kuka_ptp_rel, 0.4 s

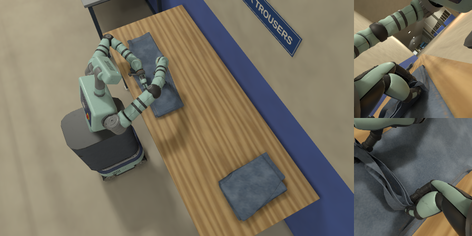R joints 127 20 -104 62 -85 87 125, 563 39 38, 0 -60 -80, 0 80 -60, 1, tips 12 32 104, 18 46 105, 3 45 104. L joints 77 74 -71 128 -45 22 107, 417 40 37, 0 -55 -83, 0 83 -55, 2, tips 13 -34 102, 17 -48 104, 3 -49 104. Torso joints 111. Base. Camera 188 -1034 1710, 18 41 -90, 90 -44 -3

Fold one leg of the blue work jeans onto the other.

R: PTP_REL {A1 -0.03, A2 -2.15, A3 -1.07, A4 -2.41, A5 -0.25, A6 1.76, A7 -1.13}
R: GRIP(0.0)
R: SET_middle({middle_x 0.2, middle_y -1.0, middle_z -0.5})
L: PTP_REL {A1 -4.30, A2 -0.74, A3 3.16, A4 -0.73, A5 1.92, A6 0.97, A7 -4.14}
L: GRIP(0.0)
